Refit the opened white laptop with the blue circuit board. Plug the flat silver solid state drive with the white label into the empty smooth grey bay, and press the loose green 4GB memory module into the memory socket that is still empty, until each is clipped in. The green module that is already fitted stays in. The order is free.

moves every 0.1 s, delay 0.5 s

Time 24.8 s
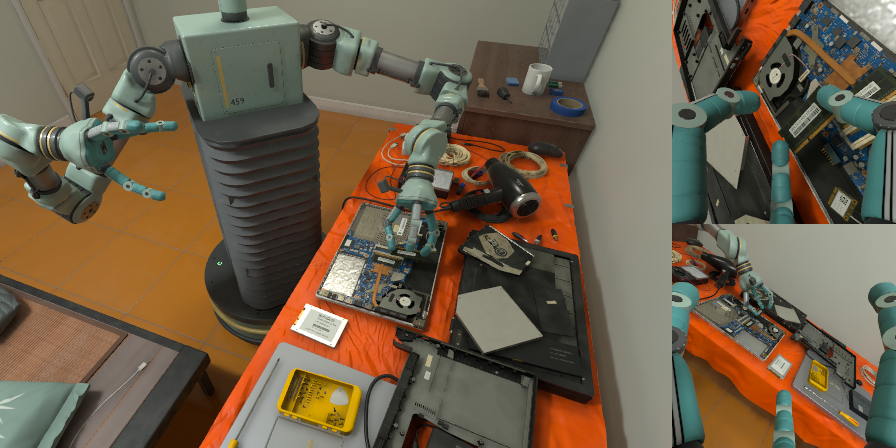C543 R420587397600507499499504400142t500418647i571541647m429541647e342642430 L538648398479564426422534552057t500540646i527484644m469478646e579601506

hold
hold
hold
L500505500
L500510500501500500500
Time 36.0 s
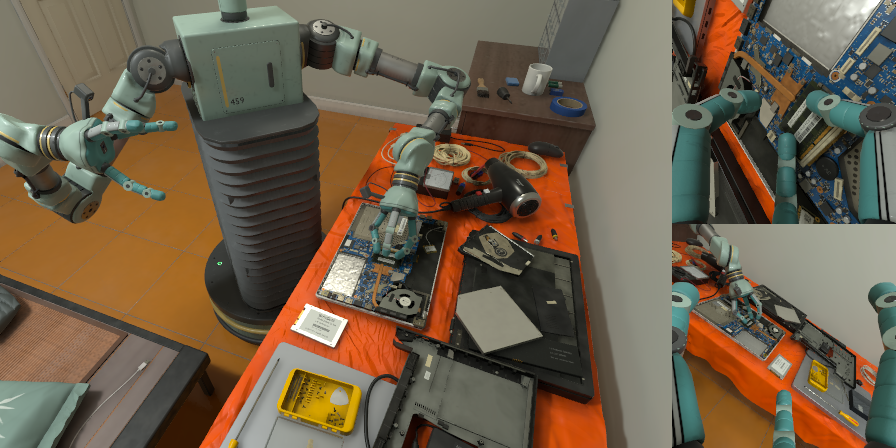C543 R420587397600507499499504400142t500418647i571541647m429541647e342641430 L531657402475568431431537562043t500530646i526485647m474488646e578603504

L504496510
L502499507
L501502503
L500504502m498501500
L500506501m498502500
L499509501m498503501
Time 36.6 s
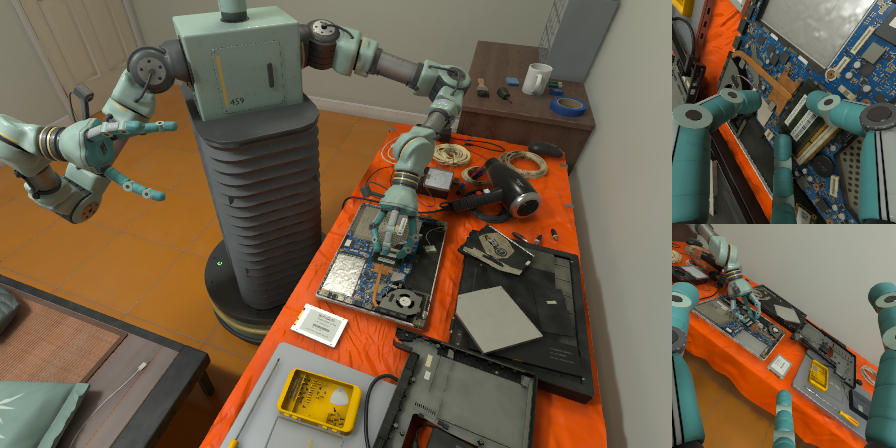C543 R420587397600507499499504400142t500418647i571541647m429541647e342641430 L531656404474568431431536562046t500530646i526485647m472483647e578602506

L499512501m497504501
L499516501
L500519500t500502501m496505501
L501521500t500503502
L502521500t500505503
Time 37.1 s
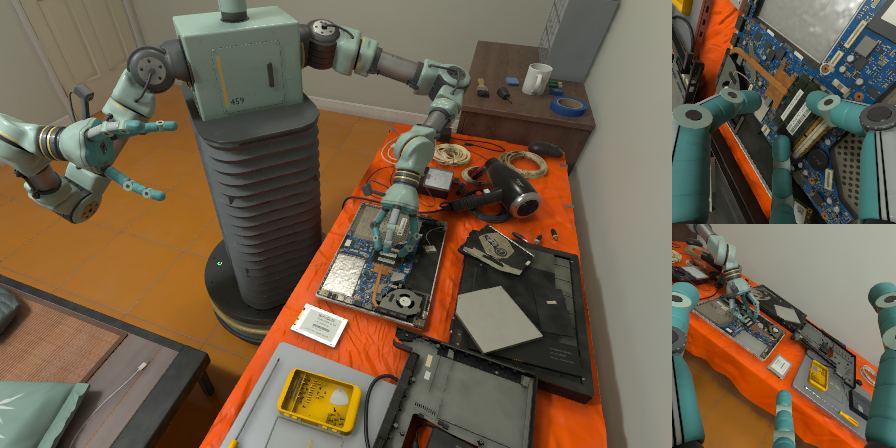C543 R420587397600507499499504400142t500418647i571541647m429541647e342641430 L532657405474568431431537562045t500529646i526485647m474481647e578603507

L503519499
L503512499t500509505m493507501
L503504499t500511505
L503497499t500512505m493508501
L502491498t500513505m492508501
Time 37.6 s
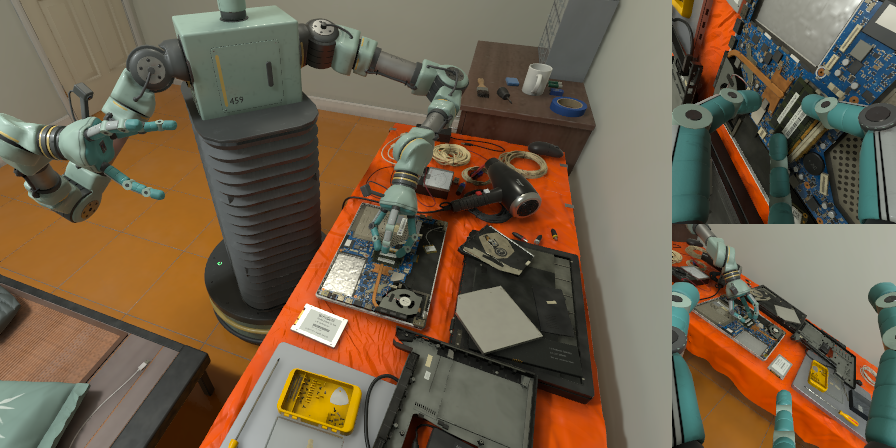C543 R420587398600507499499504400142t500418647i571541647m429541647e342641430 L531658405473567431430536562040t500524644i526485647m477480646e578604507

L499491496m492507501
L496492494t500509503m493504501
L495497494t500505501m495502500
L496501494t500499499m497502500
L498504496t500494498m499501500
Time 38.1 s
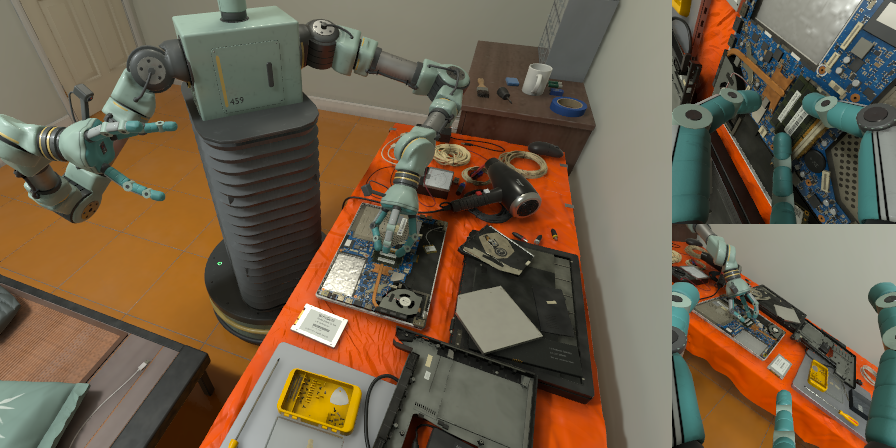C543 R421587396600507499499504400142t500418647i571541647m429541647e342641430 L532657404474568432431536563044t500531648i526485647m473488647e578603506

L499506498t500493497m499499500
Lm499498500
Lm498498501
Lm497497502
Lm497496502
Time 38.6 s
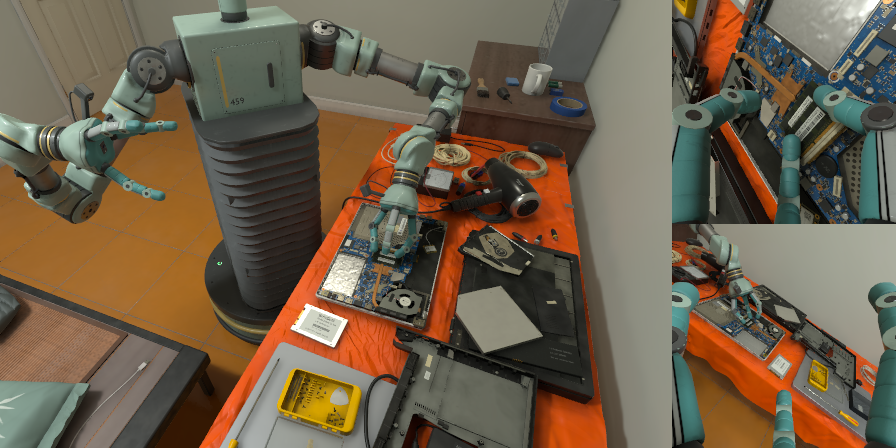C543 R420587397600507499499504400142t500418647i571541647m429541647e342641430 L531656402474568431431537562047t500534648i526485647m471491646e578603504

Lm497495502
Lm497495502
L498496498t500510501i507496500m489491501
L496489495t500521500i515492500m479486500
L489480487t500533499i521488500m469482498
L479473476500501499500t500537497i524487500m464479495
L468471464501502499500t500519499i518490499m481490498
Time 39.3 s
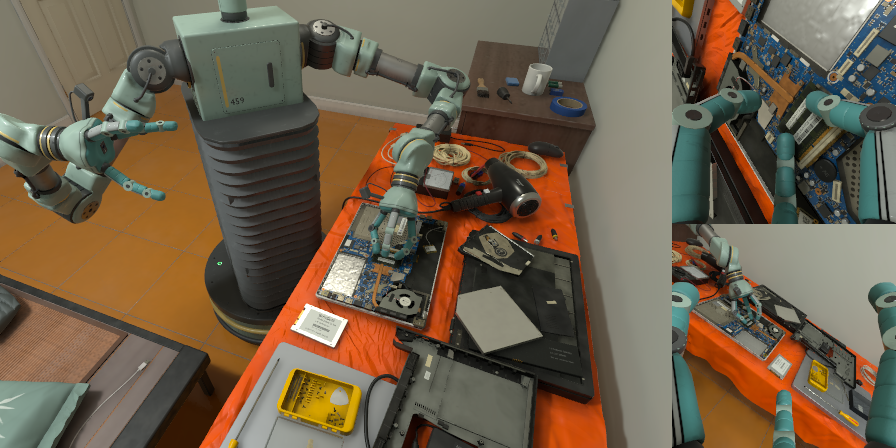C543 R420587397600507499499504400142t500418647i571541647m429541647e342641430 L530657402474568432431536562044t500529646i526485647m474485647e578604504

L461474455501503499500t500505500i511494499m497499500e482490442
L457481451t500496502m506504502e476491437
L455486449501502500500e471495438
L454491449501502500500e465497438
L455495449501503499500
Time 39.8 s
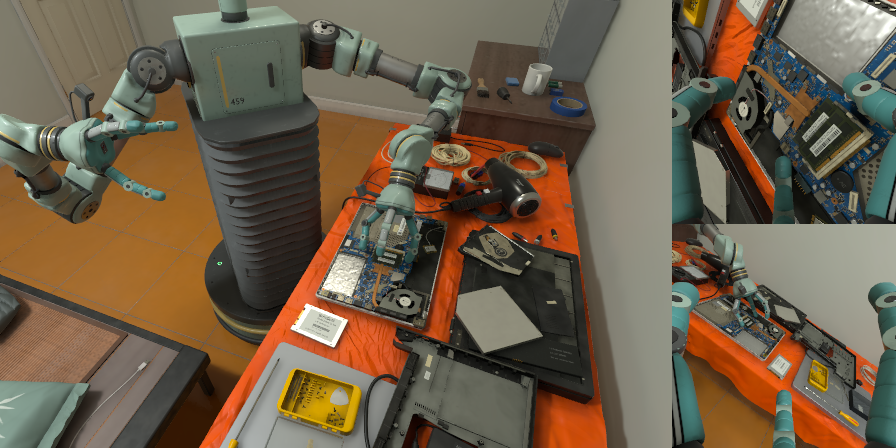C543 R421587397600507499499504400142t500418647i571541647m429541647e342641430 L525650395474568432431537563118t500569645i552470647m437463645e576602495

L456500450501503499500
L457505452501503499500
L462509458
L470513466500502500500
L481513478500501500500
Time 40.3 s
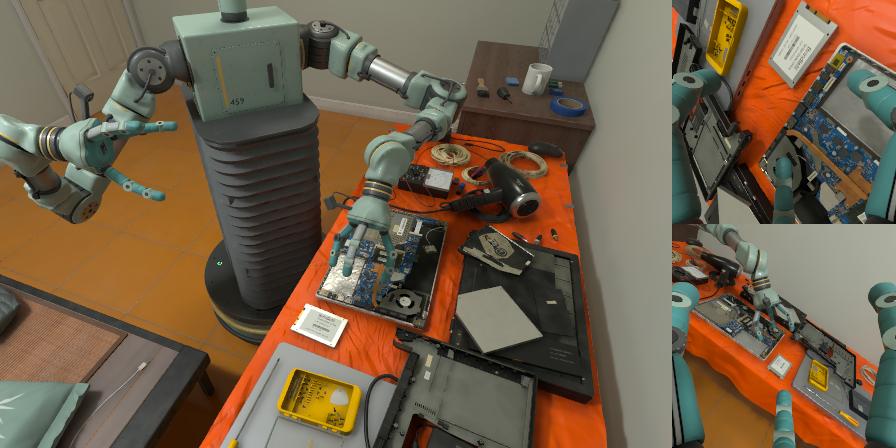C543 R420587397600507499499504400142t500418647i571541647m429541647e342641430 L507645374472570434434535566115t500565647i556468646m443467646e564599470

hold
hold
L500499501
hold
hold
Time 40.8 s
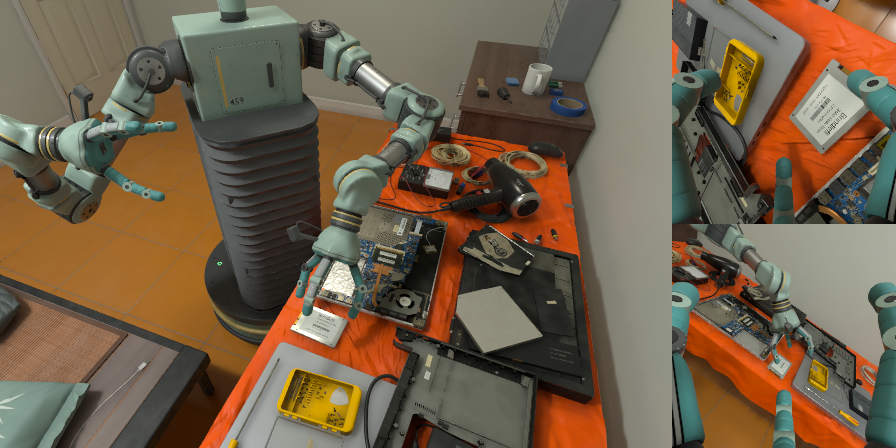C543 R420587397600507499499504400142t500418647i571541647m429541647e342641430 L492649357470571437437535569115t500565647i556468646m443467647e548601453

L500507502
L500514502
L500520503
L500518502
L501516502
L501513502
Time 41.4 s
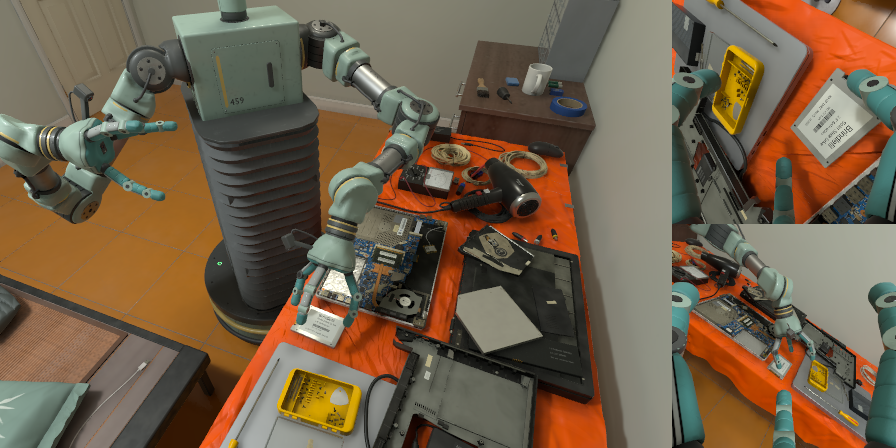C543 R420587397600507499499504400142t500418647i571541647m429541647e342641430 L491650356470571436437535569115t500565647i556468646m443467647e546602453

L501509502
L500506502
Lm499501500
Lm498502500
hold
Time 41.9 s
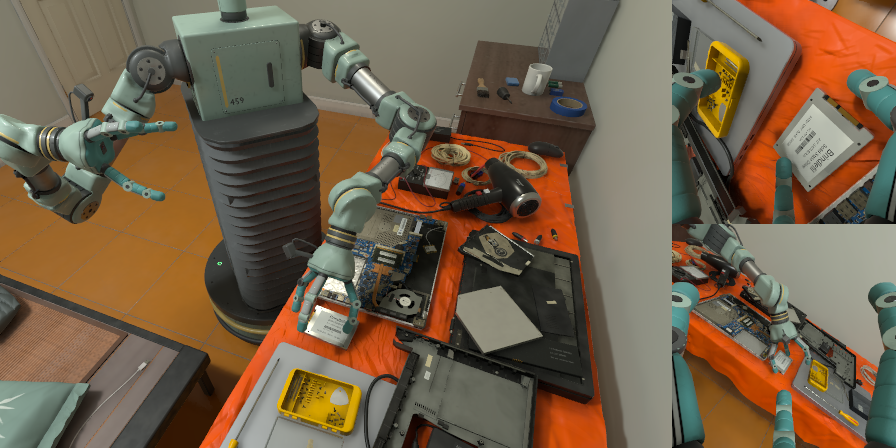C543 R420587397600507499499504400142t500418647i571541647m429541647e342641430 L491658356470571436437535569115t500565647i556468646m443467647e545607453

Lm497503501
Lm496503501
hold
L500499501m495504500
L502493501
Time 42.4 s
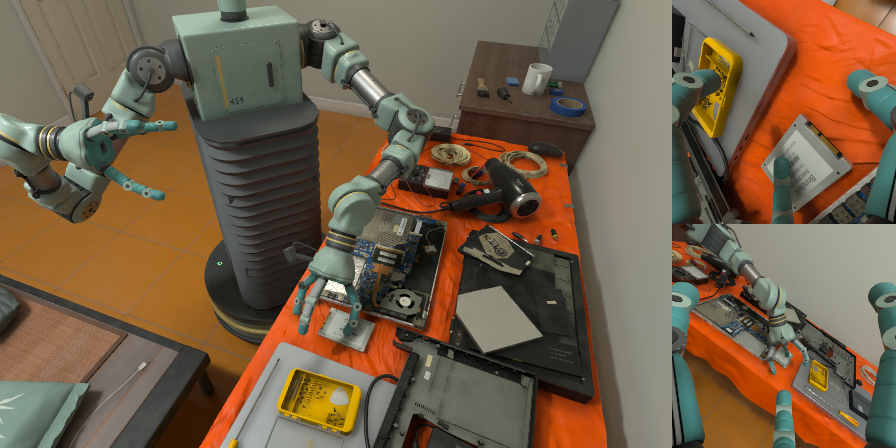C543 R420587397600507499499504400142t500418647i571541647m429541647e342641430 L491659356471571436437536569113t500565647i556468646m446466646e545608453

L507484500m494504500
L515474499
L524469497m499500500
L532472496500499501500m502498500
L533485496m503497500
L527498497
L517507498
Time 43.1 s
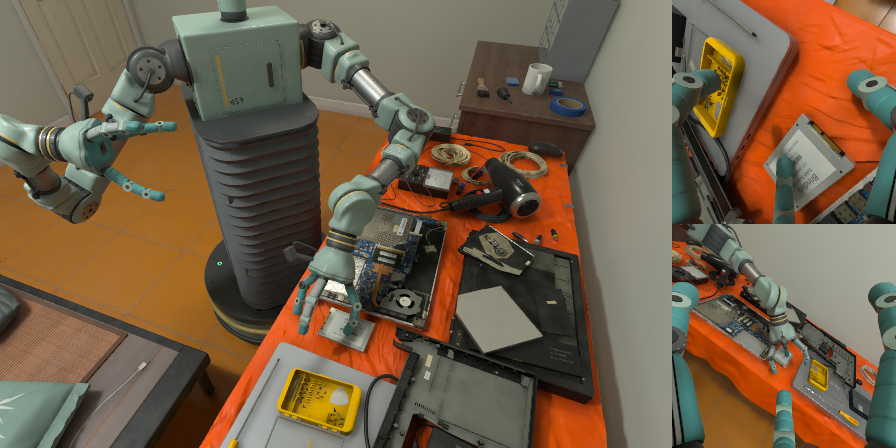C543 R420587396600507499499504400142t500418647i571541647m429541647e342641430 L492657356471571436437535569115t500565647i556468646m441470647e546605454

L508507500
hold
hold
hold
L500505502
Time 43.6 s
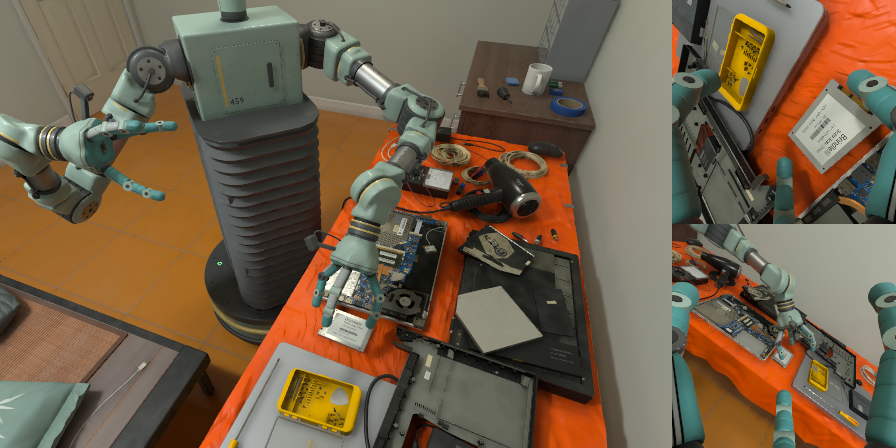C543 R420587397600507499499504400142t500418647i571541647m429541647e342641430 L504650354470571436436535569114t500565647i556468646m443467647e550602456

L501511502
L501515502500499500500e497507500
L501515502
L500513502
L500511502
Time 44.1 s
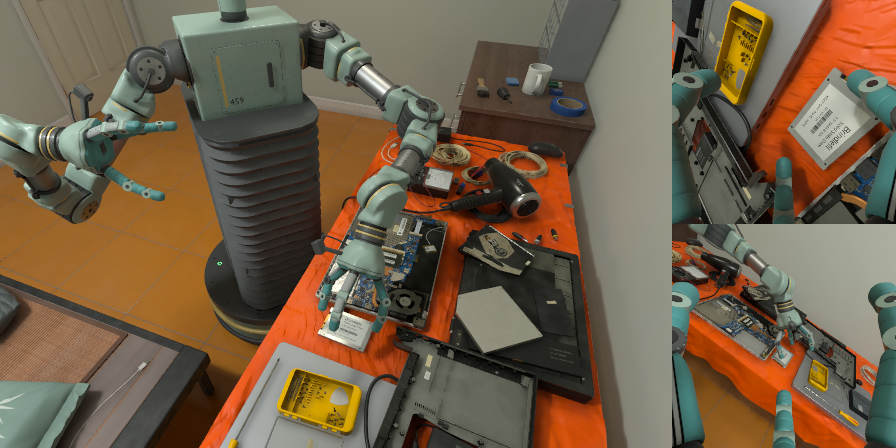C543 R420587397600507499499504400142t500418647i571541647m429541647e342641431 L505652354470571436436535568114t500565647i556468646m443467647e550603456

L500509502
L500505502499500500500
L500502501
hold
hold
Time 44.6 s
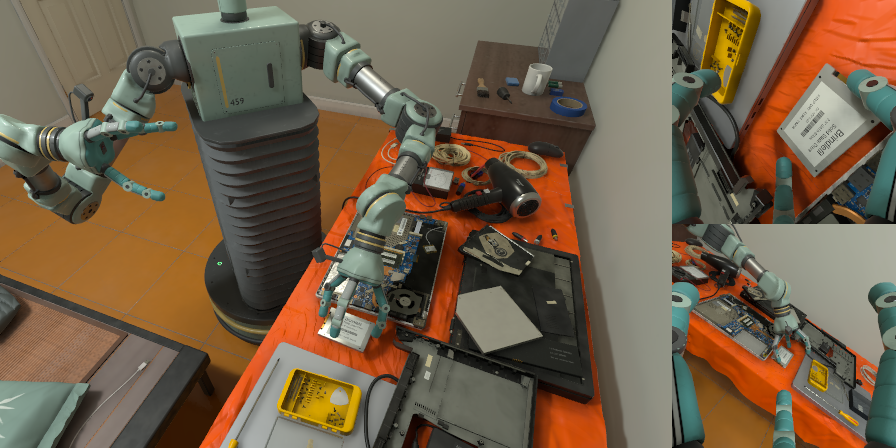C543 R420587397600507499499504400142t500418647i571541647m429541647e342641430 L505658354471571436435534568114t500565647i556468646m443467647e549606456

hold
hold
hold
L501500502t500500499
hold
hold
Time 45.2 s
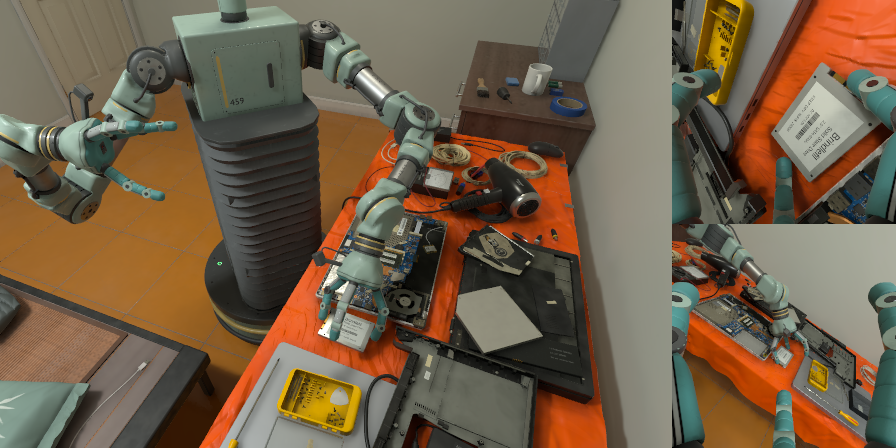C543 R420587397600507499499504400142t500418647i571541647m429541647e342641430 L505660354471571436435535568114t500565646i556468646m443467647e549607456

Lt500492500i492504500m507504500
Lt500488501i489506500m510506500
Lt500488501i489506500m504503500
Li495503500m497500500
Lt500501500i499500500m500502500
Li494503500m508506500
L501500501t500496500i487507499m515511500
Lt500487500i480512497m522514498
L500499502t500487499
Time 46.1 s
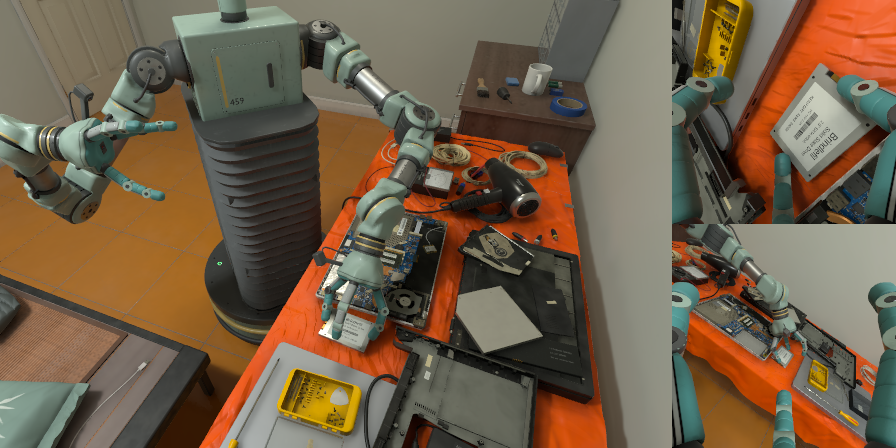C543 R420587397600507499499504400142t500418647i571541647m429541647e342641430 L505660354471571436435535568096t500556647i546474646m449469647e549607456

L500498502
L500494501i497502499
L500488501t500489500i501499501m512516498
L500482501t500492500i506496502m508513499
L500479502t500495500i509495502m504511499
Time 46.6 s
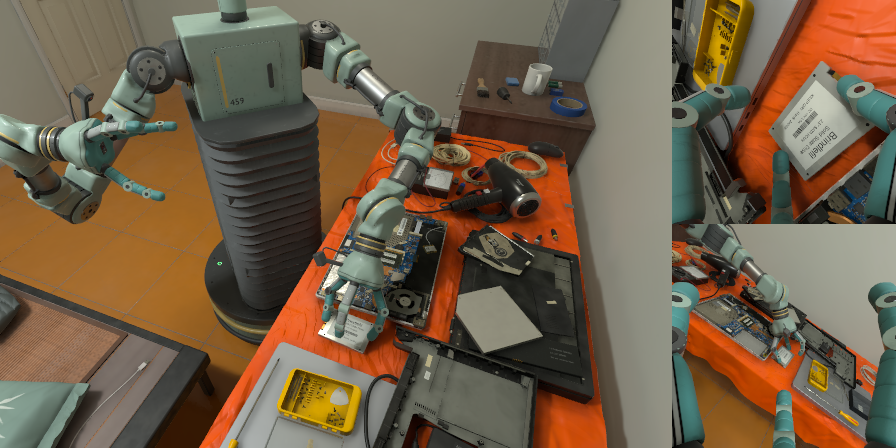C543 R420587397600507499499504400142t500418647i571541647m429541647e342641430 L505660354471571436435535568078t500556647i527484644m458467647e549607456

L500481501t500497500i509495501m502510499
Lt500495500i505497500m504510499
Lt500491500i497502499m510512499
Lt500486500i491505498m515514498
hold
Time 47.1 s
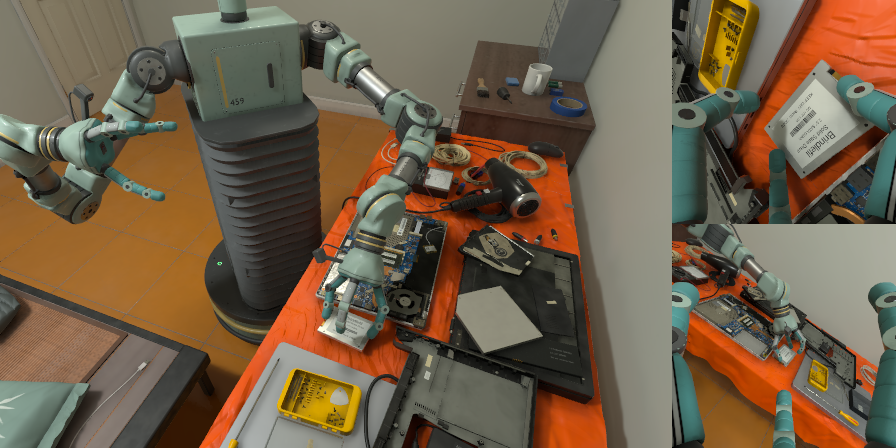C543 R420587397600507499499504400142t500418647i571541647m429541647e342641430 L505656354471571436435535568081t500557647i530482645m458468647e550605456

Lm515515498
L500498502i498501500m513515498
Lt500489500i503499501m509514499
L500496503500502500500t500493500i508496502m504511499
L500493504501506500500t500495500i509495502m501510500
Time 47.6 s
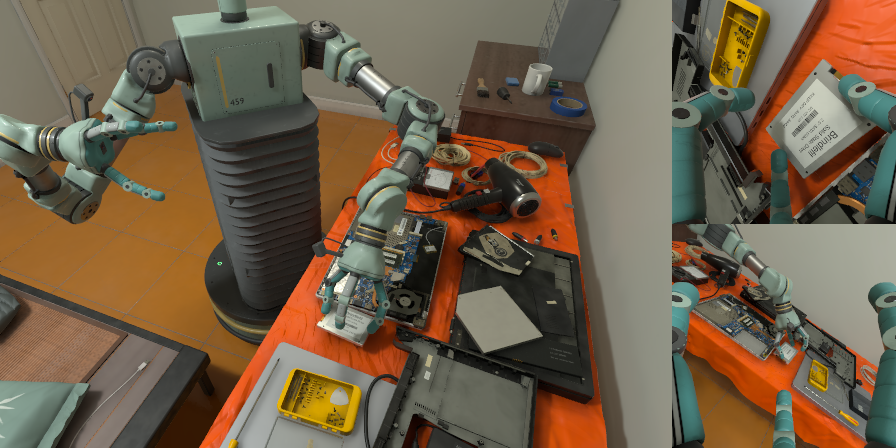C543 R420587397600507499499504400142t500418647i571541647m429541647e342641430 L505654354471571436435535568078t500558647i527484644m459468647e550603456

L500489508501511499500t500496500i508495501m500509500
L500486513501517499500t500493500i501499500m506510499
L500486519501521499500t500487500i493504498m514513498
L500488522501523499500t500486500i490506498m516514498
L500491524502523499500
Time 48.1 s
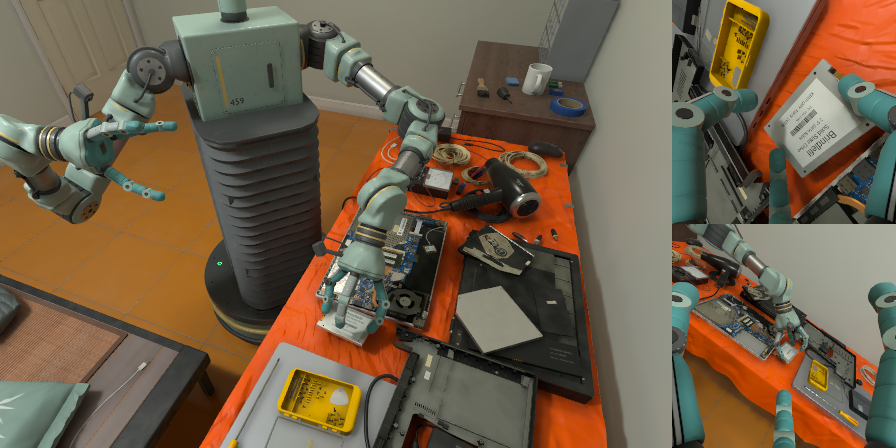C543 R420587397600507499499504400142t500418647i571541647m429541647e342641430 L505653354470571436437535569082t500558646i532482645m458469647e551603456

L499493524502523499500
L499494524502524499500t500488500i501499500m511514498
L498495525501524500500t500491500i505497501m506512499
L498496525501524500500t500494500i508495502m503510499
L498497525501524499500t500496500i509495502m501509500
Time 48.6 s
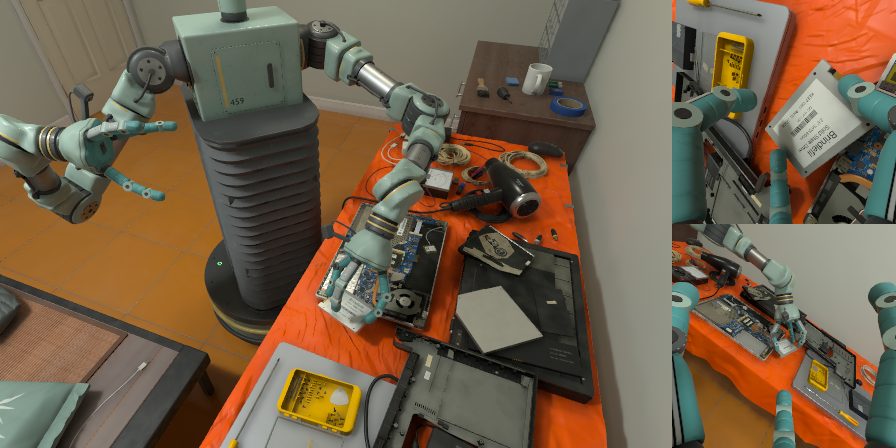C543 R420587397600507499499504400142t500418647i571541647m429541647e342641430 L505649361455573448459534584078t500558647i527484644m459468647e554601459

L499499525502524499500t500494500i505497501m504510499
L498499524502524499500t500489500i496502499m510512499
L498500524502523499500t500486500i491505498m515514498
L498501524501523499500i491505498
L498503524501524499500
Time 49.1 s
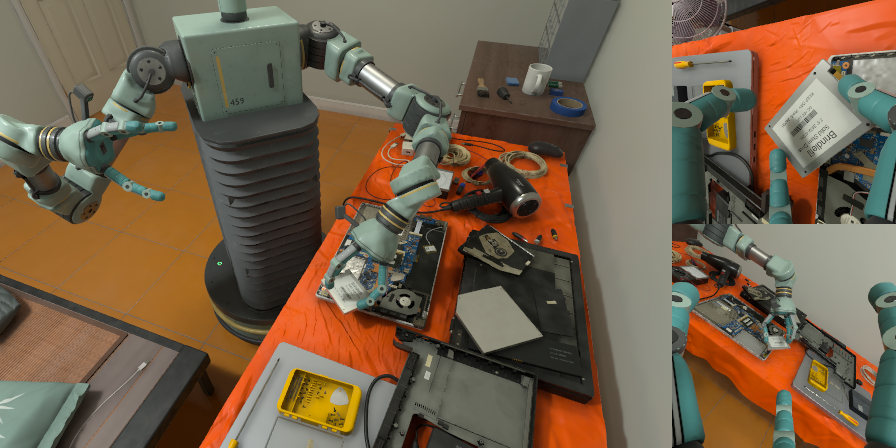C543 R420587397600507499499504400142t500418647i571541647m429541647e342641430 L504647371441574468490533594083t500558646i533481646m457469647e554602460

L498504524502524499500i499501500m512515498
L498506524502524499500t500491500i504498501m507513499
L497507523502523499500t500493500i508495502m504511499
L498509521501522499500t500495500i509494502m501509500
L498510518501520499500t500496500i508495501
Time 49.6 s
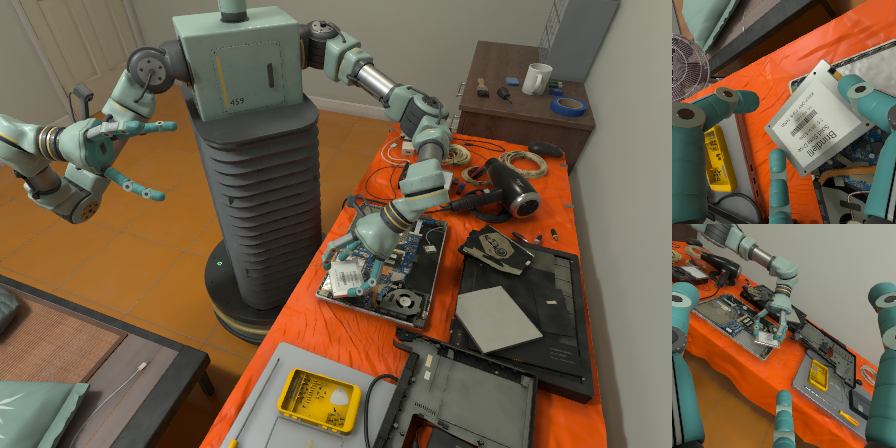C543 R420587397600507499499504400142t500418647i571541647m429541647e342641430 L502648383435576493525531592077t500558647i526485644m459468647e552602457

L499509513501517499500t500492500i501500500m507511499
L499508509501512499500t500487500i492505498m514513498
L499505505501508499500t500486500i490506498m516514498
hold
L500500502
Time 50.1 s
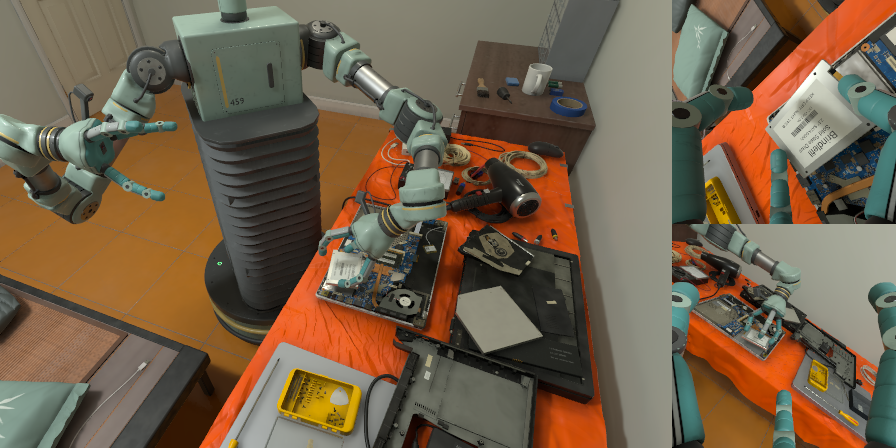C543 R420587397600507499499504400142t500418647i571541647m429541647e342641430 L502652391437576513551528581085t500558646i535480646m456470647e547603453

Lt500489500i501499500m510514498
Lt500492500i506497501m505512499
Lt500495500i509495502m502510499
L500499502t500497500i510494502m500509500
L501502502499500499500t500495500i505497501m503509499
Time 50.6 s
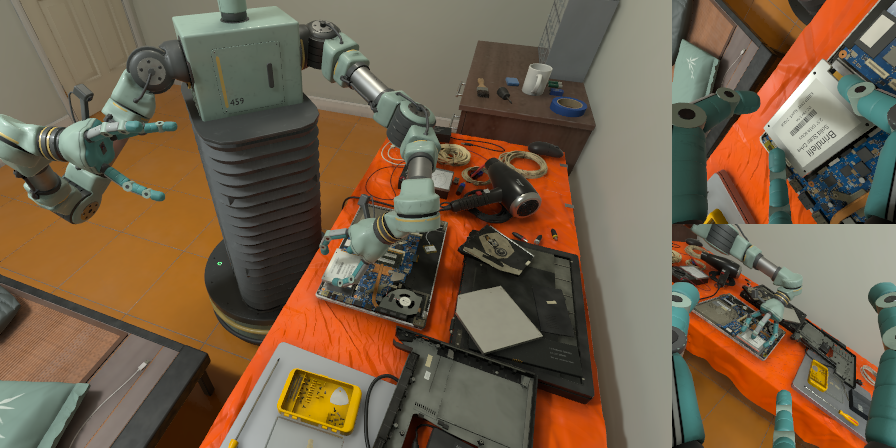C543 R420587397600507499499504400142t500418647i571541647m429541647e342641430 L501654393440577522561527575077t500558647i526485644m460468647e544603451

L501505501499499498500t500490500i496502499m510512499
L501507501t500486500i489506498m515514498
L500507501t500485500i490506498m516514498
L500506502
L500505502t500487500i499500500m512515498
L500506501t500491500i505497501m506513499
